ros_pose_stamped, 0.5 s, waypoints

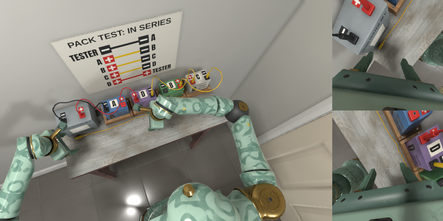R 544 -14 124, 19 23 -95, 95 -28 13, 68. L 570 338 124, 25 -19 -95, -92 -35 -17, 78. Base. Camera 255 54 922, 36 -17 -92, -36 -93 4
right_pose: {position: {x: 0.5441, y: -0.0136, z: 0.1244}, orientation: {x: -0.788, y: -0.597, z: -0.147, w: 0.031}}
right_gripper: {position: 0.0677}
left_pose: {position: {x: 0.5696, y: 0.3380, z: 0.1237}, orientation: {x: 0.808, y: -0.568, z: 0.157, w: 0.005}}
left_gripper: {position: 0.0782}
base: {forward: 0.0000, left: 0.0000, turn_left: 0.000}

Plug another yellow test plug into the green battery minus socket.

right_pose: {position: {x: 0.5433, y: -0.0786, z: 0.0988}, orientation: {x: -0.758, y: -0.650, z: 0.002, w: -0.056}}
right_gripper: {position: 0.0779}
left_pose: {position: {x: 0.5616, y: 0.3277, z: 0.0959}, orientation: {x: 0.763, y: -0.642, z: 0.003, w: -0.072}}
base: {forward: -0.0001, left: 0.0000, turn_left: 0.000}
